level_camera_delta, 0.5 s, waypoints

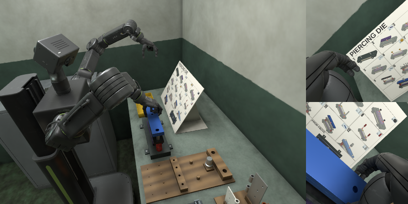R -51 533 714, 0 100 -3, 98 0 19, 48, tips 13 9 105, 20 69 105, 5 70 105, -9 36 47, -18 35 43. L -51 347 1080, 0 100 0, -98 0 -19, 65, tips 13 0 104, 20 -78 105, 5 -78 105, -8 -34 56, -18 -33 50. Base. Camera 680, -5 54 84, 100 9 0

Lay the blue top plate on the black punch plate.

R499516500500500500485t503534491i499483497m499483496r500499499l500500500 L499500500500500500501t500501500i500499500m500500500r500500499l500500499
